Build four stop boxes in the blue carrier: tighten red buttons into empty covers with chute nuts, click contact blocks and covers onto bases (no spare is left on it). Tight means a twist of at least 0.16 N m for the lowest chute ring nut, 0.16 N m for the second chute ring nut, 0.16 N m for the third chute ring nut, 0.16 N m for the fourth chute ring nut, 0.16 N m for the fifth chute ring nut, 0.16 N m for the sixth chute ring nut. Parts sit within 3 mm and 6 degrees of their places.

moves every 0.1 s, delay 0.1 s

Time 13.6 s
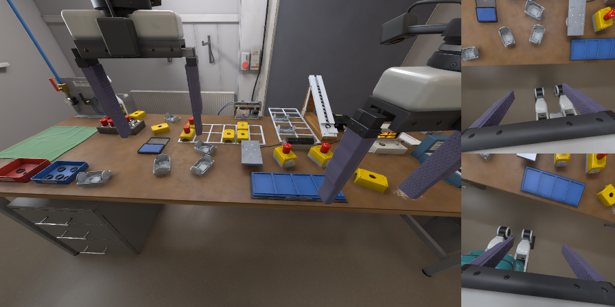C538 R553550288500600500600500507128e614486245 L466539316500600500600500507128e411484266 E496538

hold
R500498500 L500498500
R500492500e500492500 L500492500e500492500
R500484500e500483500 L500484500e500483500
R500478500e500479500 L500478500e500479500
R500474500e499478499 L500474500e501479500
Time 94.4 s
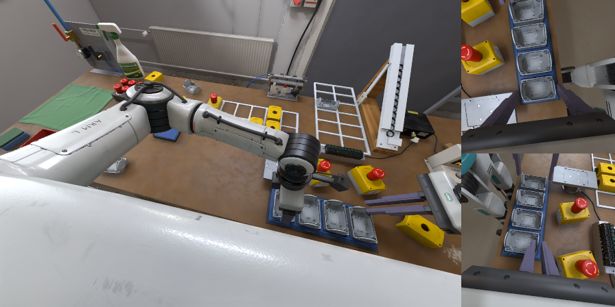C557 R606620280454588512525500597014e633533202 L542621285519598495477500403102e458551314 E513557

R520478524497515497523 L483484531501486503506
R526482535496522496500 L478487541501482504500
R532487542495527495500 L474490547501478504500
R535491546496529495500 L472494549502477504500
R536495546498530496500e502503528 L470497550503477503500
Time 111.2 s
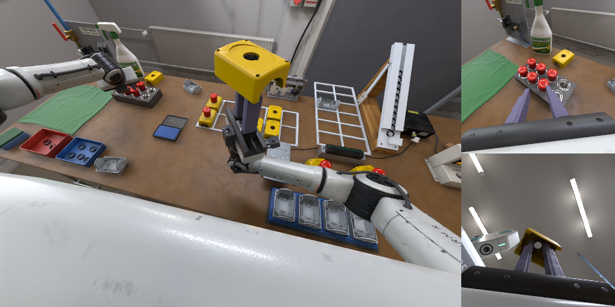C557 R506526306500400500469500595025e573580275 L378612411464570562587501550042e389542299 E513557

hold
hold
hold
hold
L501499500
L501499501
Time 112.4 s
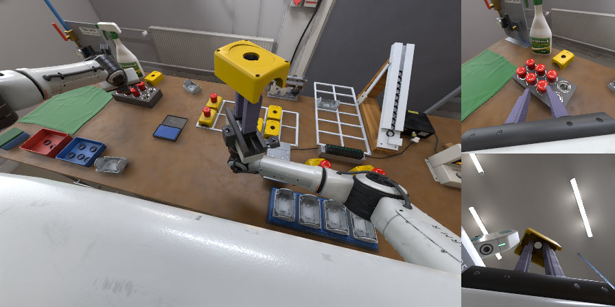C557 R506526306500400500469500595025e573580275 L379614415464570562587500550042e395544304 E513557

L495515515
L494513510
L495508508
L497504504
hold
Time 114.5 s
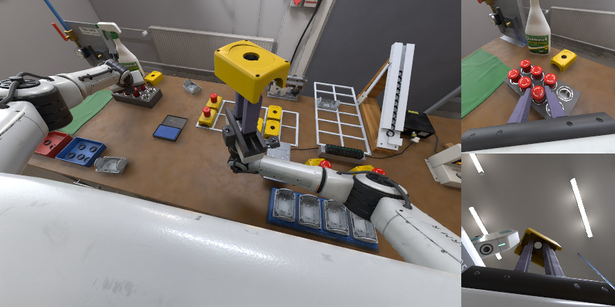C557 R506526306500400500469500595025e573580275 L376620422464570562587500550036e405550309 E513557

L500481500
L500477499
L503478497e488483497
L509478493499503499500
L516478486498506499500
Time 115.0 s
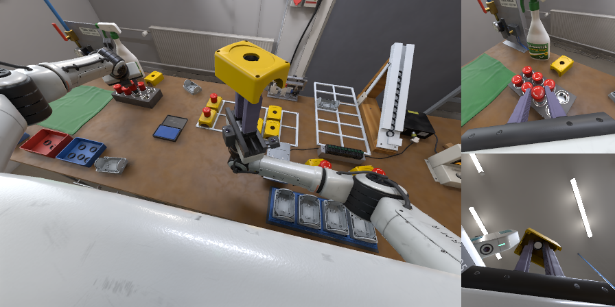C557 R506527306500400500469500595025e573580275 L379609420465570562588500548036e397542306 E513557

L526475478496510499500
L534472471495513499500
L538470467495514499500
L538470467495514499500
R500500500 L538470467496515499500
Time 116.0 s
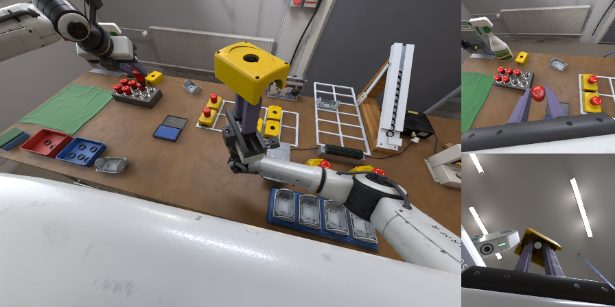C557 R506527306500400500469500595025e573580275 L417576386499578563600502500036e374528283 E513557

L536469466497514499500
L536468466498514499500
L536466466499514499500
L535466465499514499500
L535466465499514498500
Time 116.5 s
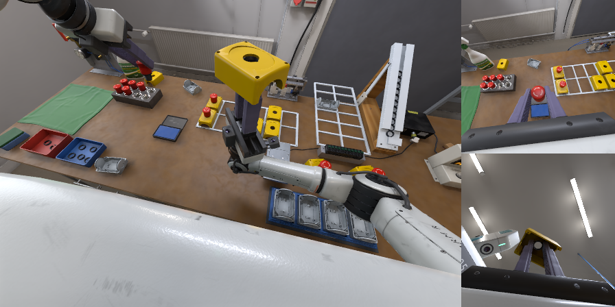C557 R506527306500400500469500595025e573580275 L437558367516579559597500474036e372525280 E513557

L535466465500514498500
L534466465501514499500e503487501
L534465465501513499500
L534464464501513498500
L533465464501513498500
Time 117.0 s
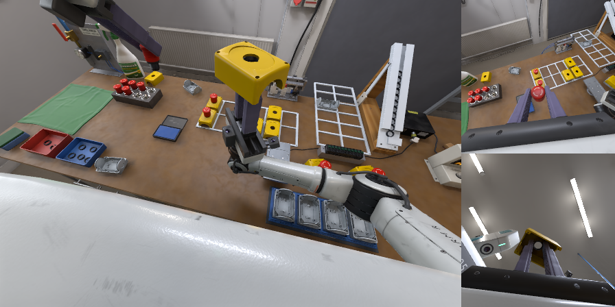C557 R506527306500400500469500595025e573580275 L455539347531578555587499451036e373519280 E513557

L532464465501513498500
L533463464501513498500
L532463464502513498500
L531463464503513497500
L531463463503513497500e512478505
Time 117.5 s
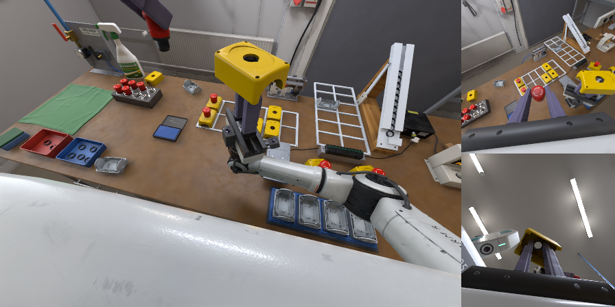C557 R506527306500400500469500595025e573580275 L472519327546574549573499432036e379510285 E513557

L532465464503512498500e515476506
L536473467502511498500e519476508
L542483471502509498500
L544496478501505498500
L544507485
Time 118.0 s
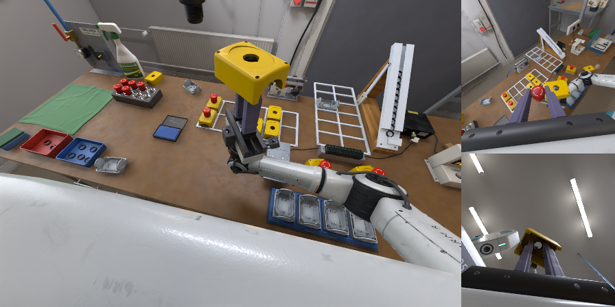C557 R506527306500400500469500595025e573580275 L494507311556571543561500421036e391497290 E513557

L539512490500501499500
L531511493
L517506496
hold
hold
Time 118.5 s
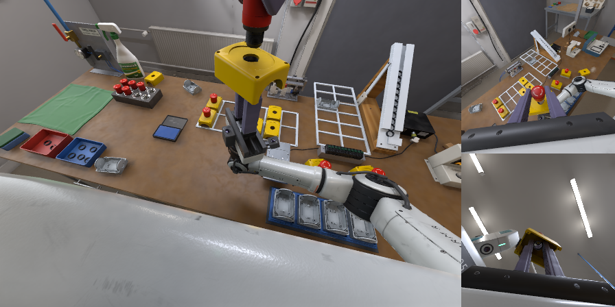C557 R506527306500400500469500595025e573580275 L507512307557570543560500420036e401492295 E513557

hold
L500500500
L500501500
L499506499501500501500
L498511498e497500498
L499511499e496501498
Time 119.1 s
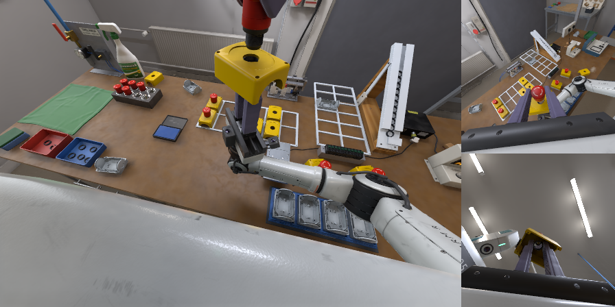C557 R506527306500400500469500595025e573580275 L507513307557570543560500420036e400492295 E513557

L499508500
L500508500
L500508500
hold
L500501500
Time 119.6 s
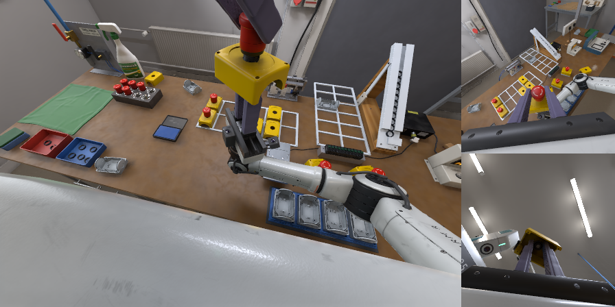C557 R506527306500400500469500595025e573580275 L507518307557570543560500420036e399494295 E513557

hold
hold
L500500500500500500510
hold
hold
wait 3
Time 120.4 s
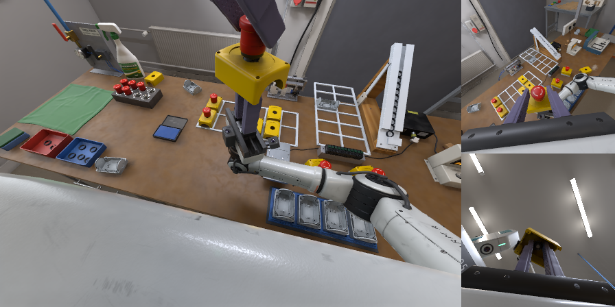C557 R506527306500400500469500595025e573580275 L507518307557570543560500420046e399494295 E513557

L499502500497500505500
L499505500491500513500
L501507499486500519500
L500508499484500522500
L499507499483500522500
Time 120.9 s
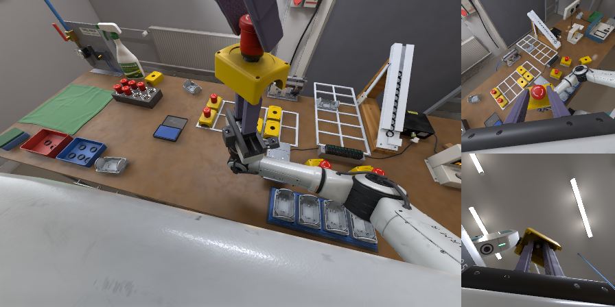C557 R506527306500400500469500595025e573580275 L507521307540587530560501420046e413488299 E513557

L498506499483500522500
L498505499485500522500
L498505498487500520500e541488497
L499503498490499514480e527488492
hold
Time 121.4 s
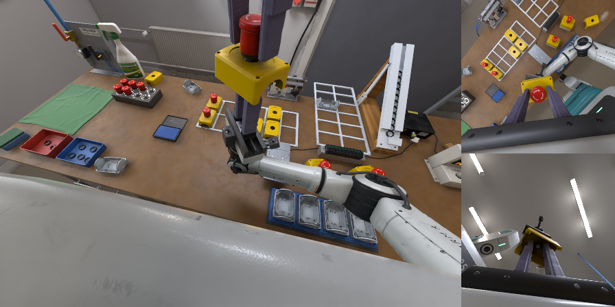C557 R506527306500400500469500595025e572580275 L505523306502600501559500420046e435482299 E513557

hold
hold
hold
hold
hold
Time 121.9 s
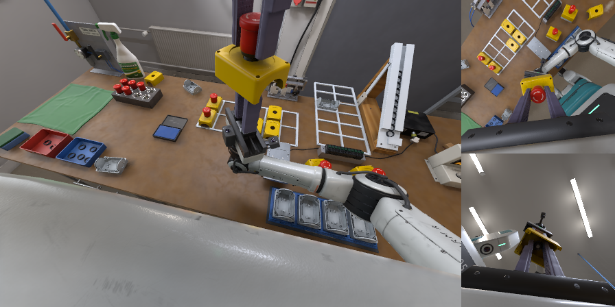C557 R506526306500400500469500595025e573580275 L505523306500600500560500420036e435481299 E513557

hold
R500500500500477500500 L500500501500515500500e500498499
R500500500500454500500 L500500501500530500500e500498499
R500499500500448500500e501495504 L500500501500534500500
R500499500500448500500 L500500500500534500500e500500499
R500500500500447500500e500499500 L500500500500534500500
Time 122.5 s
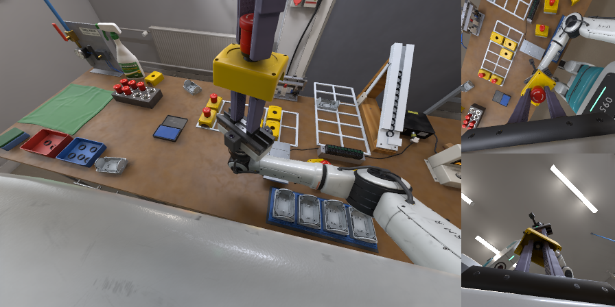C557 R506526306500400501418500557025e573577277 L505523306500600499521499402036e436481299 E513557

R500499499500447500500e499501499 L500500500500535500500e500499500
R500500500500447501500e499502499 L500501500500535500500e500499499
R500500500500447501500 L500500500500534500500e501501500
R500500500500447500500e500499501 L499500500500534500500e500499499
R500500500500447500500e500504497 L500500500500534500500
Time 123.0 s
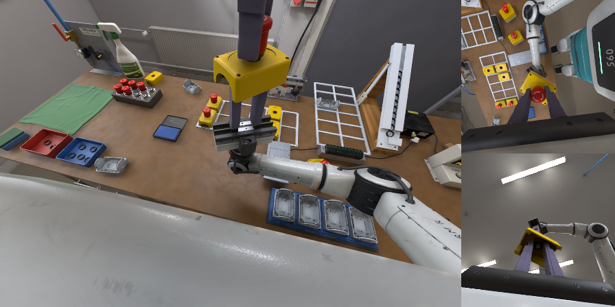C557 R506526306500400501408500460025e573577277 L506523306499600499456499410036e436481299 E513557

R500500500500447501500e499501499 L500500500500535500500e501500500
R501500500500447501500e499502499 L500500500500535500500e500499499
R500499500500447500500 L499499500500534500500e500501501
R500500500500447500500e500500500 L499500500500534500500e500499499
R501500501500447501500e499502498 L499500500499535500500e500499499
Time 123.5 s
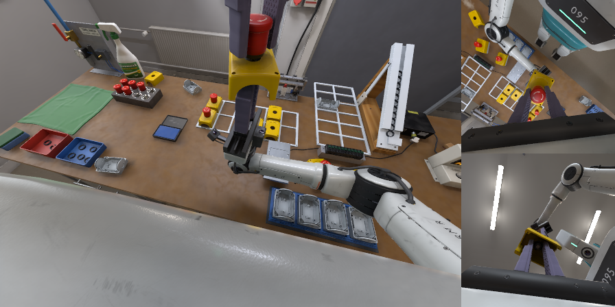C557 R506526306500400500487500401025e573577277 L506523306500600500410500456036e435481299 E513557

R501500500500447501500e499502499 L499500499499535501500e500498498
R501500500500447501500 L499500499500534501500
R501500501500447501500e500500500 L499500499500534500500e500500500
R501500501500447500500e501504497 L499500500499535500500e500498498
R501500500499448500500 L499499499499535501500
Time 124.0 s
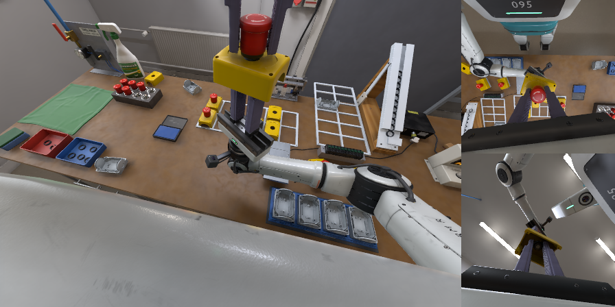C557 R506526306500400500578500437025e573577277 L506523306500600500402500521036e435481299 E513557

R501500501499447501500e500499500 L499499499500534501500e501499500
R501500501500447501500e500501499 L499500500500534500500e500498499
R501500500500447500500e501503498 L499500499499535500500
R501500501500447500500 L499500499499535501500
R501500501499447500500 L499500500500534501500e504507507
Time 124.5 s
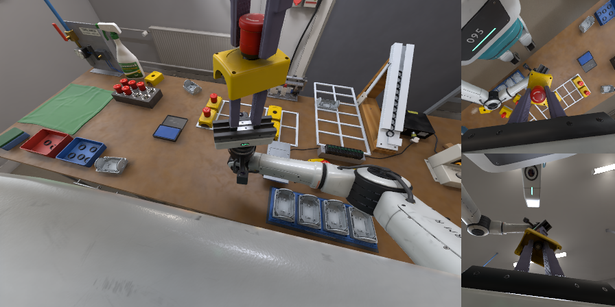C557 R506526306500400500594500533025e573576278 L506523306500600500437500578036e436484301 E513557

R500500501499451500500 L499499499500532501500
R501500500500470501500 L499499499500520500500
R501501500500490501500
hold
hold
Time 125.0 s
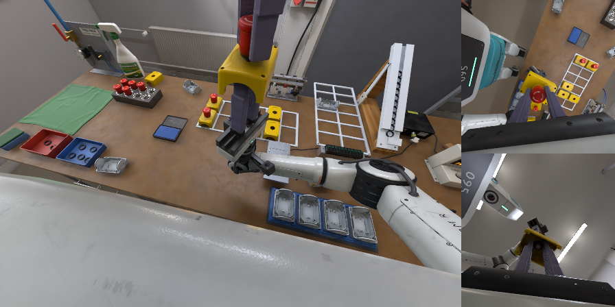C557 R506526306500400500561500580025e573573280 L506524306500600500470500595036e437486303 E513557

R501500501500500500510
R501500501500500500506 L500500500
hold
hold
R499500499500513500500 L500500500500488500500
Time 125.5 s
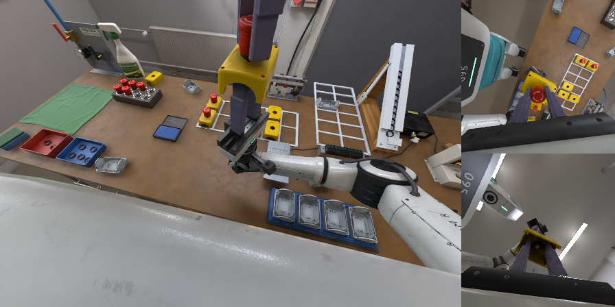C557 R506526306500400500560500580031e573573280 L505524306500600500470500595036e437486303 E513557

R499500499500534500500 L500500500500466500500e497490492
R500500500500548500500 L500499500500452500500
R500500500500552500500 L500499500500448500500e496486488
R500500500500552500500 L500500500500447500500
R500500500500552500500 L500500500501447500500e497486487
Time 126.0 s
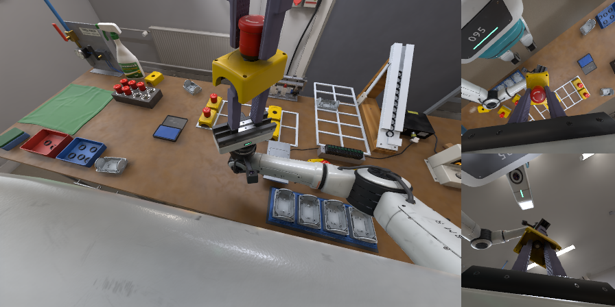C557 R506526306500400500599500517031e573579275 L505524306499600499413500549036e435480298 E513557

R500500500500552500500 L500500500501448500500
R500500500500552500500 L500499500501448500500e499487485
R500500500499552500500 L500500500500448500500
R500500500500552500500 L500500500500448500500e500486484
R500500500500553500500 L500500500500447501500
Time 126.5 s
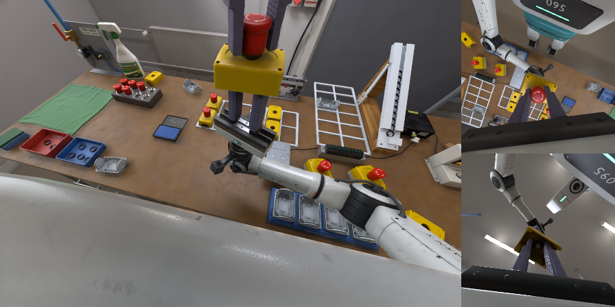C557 R506526306500400501567500426031e571587269 L505524306500600500412499452036e434472290 E513557

R500500499500553500500 L500499499501447501500e502486483
R500500500500552500500 L500499500501448500500e501491488
R500500500500552499500 L500500500501448500500e500497495
R500500500499552500500 L500500501500448500500e500500498
R500500500500552500500e492509490 L500500500500448500500e500500500
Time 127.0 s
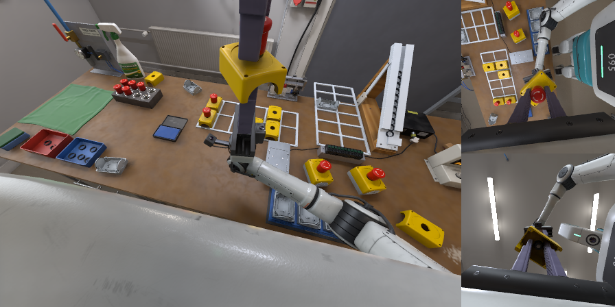C557 R506526306500400500472500404031e566595261 L506524306499600500495500400036e435468285 E513557

R500500500500552499500e497503496 L500500499500447500500e500501502
R500500500500552500500e499501498 L500500500500447500500e500500501
R500500500500552500500e500500501 L500500501500448500500e500499499
R500500500500552500500e502498502 L500500500501448500500e500500499
R500500500500553500500e502498502 L500500499501447500500e500501501
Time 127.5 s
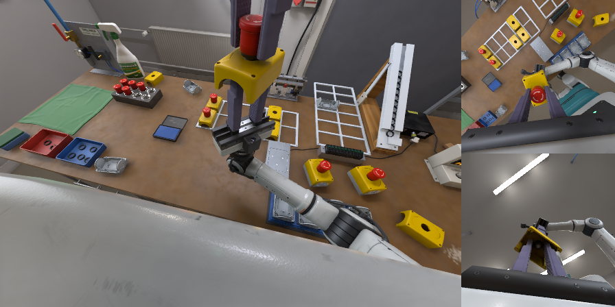C557 R506526306500400500404499472031e566595261 L505524306499600500582500443036e435468285 E513557

R500500500500553499500e501500500 L500500500500447500500e500500501
R500500500500552499500e500501498 L500500500500448500500e501499499
R500500500500552500500e500501499 L500500500500448500500e500500500
R500500500500552500500e500500501 L500500500500447500500e500501501
R500500500500552500500e501500500 L500499500500447500500e500500500
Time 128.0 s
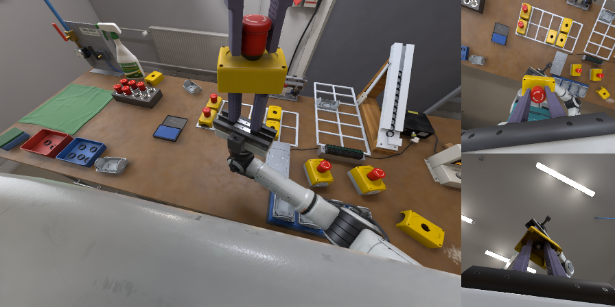C557 R506526306500400500426500567031e565595261 L505524306499600500592501540036e435468285 E513557

R500500500500552500500e499501498 L500500500501448500500e500499499
R500500500500553500500 L500500500501448500500e499499500
R500500500500541500500 L500500500500459500500
R500500500499519500500 L500500500500481500500
hold
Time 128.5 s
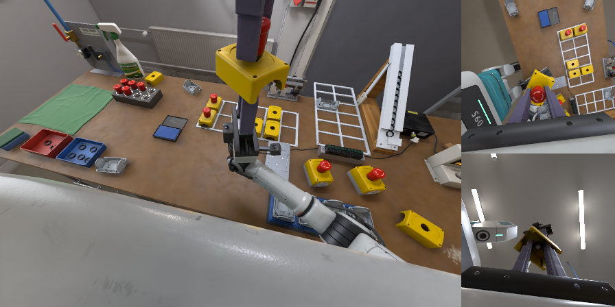C557 R506527306500400500503500600031e563598257 L506524306499600500529501596036e435468284 E513557

hold
R500500500500499500484
hold
hold
hold
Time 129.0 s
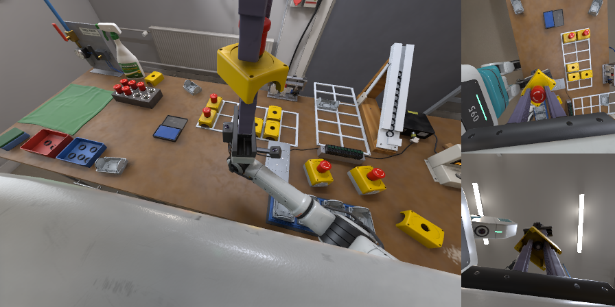C557 R506527306500400501504501600026e563598257 L506524306499600500528500596036e435468284 E513557

R500500500500488500500 L499500500500512500500
R500499500500466500500 L499500500500534500500
R500499500500451500500 L500500500499548500500
R500500500500448500500 L500500501499552500500e499513516
R500500500501448500500 L500500501500553500500
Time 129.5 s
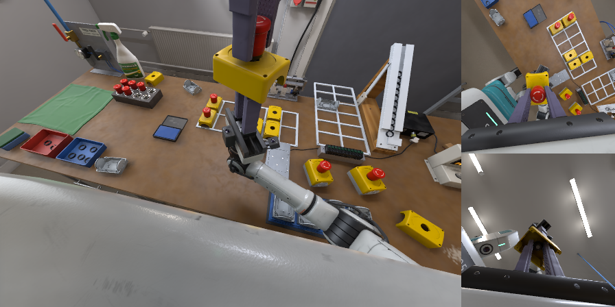C557 R506526306500400501451501587025e567594262 L506524306499600499574501567036e435473290 E513557

R500499499501447500500 L500500500500553500500
R500500499501447500500e509484516 L500500500500553500500e501513513
R500500499500447500500 L500500501500553500500
R500499499500447500500 L499500501500553500500e502512512
R500500499501447500500 L499500501500553500500
